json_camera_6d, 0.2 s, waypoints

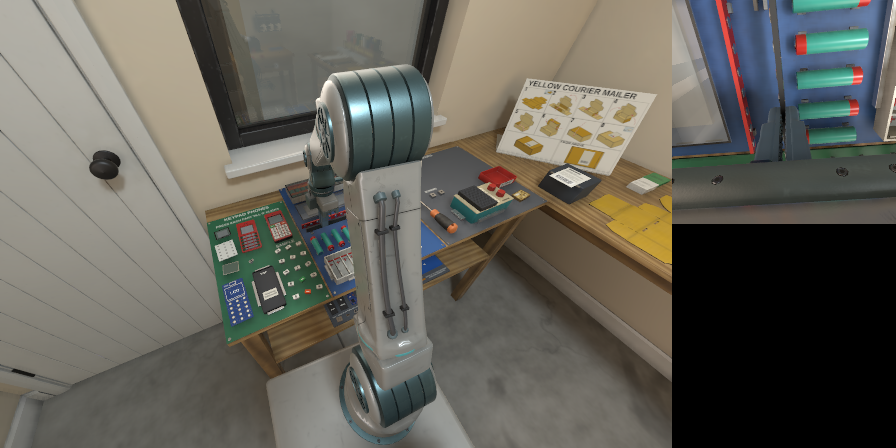R -37 -8 750, 0 69 72, 43 65 -62, 3. Base. Camera 586, 0 -69 -72
{"arm": {"position": [-0.037, -0.008, 0.750], "rotation": [0.901, -0.313, 0.299, 0.433, 0.654, -0.620], "gripper": 0.003}, "base": [0.000, 0.000, 0.000]}

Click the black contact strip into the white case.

{"arm": {"position": [-0.014, 0.005, 0.709], "rotation": [0.895, -0.325, 0.305, 0.446, 0.647, -0.619], "gripper": 0.000}, "base": [0.000, 0.000, 0.001]}
